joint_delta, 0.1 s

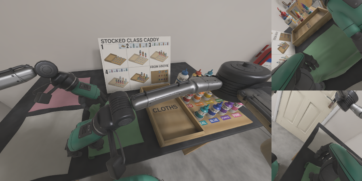R joints 100 28 -95 128 77 -44 10, 286 118 41, 0 10 -99, -8 99 10, 43, tips 15 18 124, 21 76 125, 4 76 125, -12 76 122, -28 78 109. L joints 96 60 -85 113 104 -65 -37, 458 130 44, 0 10 -99, -8 99 10, 43, tips 15 -17 124, 21 -76 125, 4 -76 125, -12 -76 122, -27 -78 109. Torso joints 174. Base. Head -9 31. Camera 183 -13 400, 71 -13 -69, -15 -99 3

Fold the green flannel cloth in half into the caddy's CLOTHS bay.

R517516515507536484482499t500501500i500500500m500500500r500500500l500500500 L516487503490514498513501t500501500i500501501m500499500r500500500l500500500 B500500500
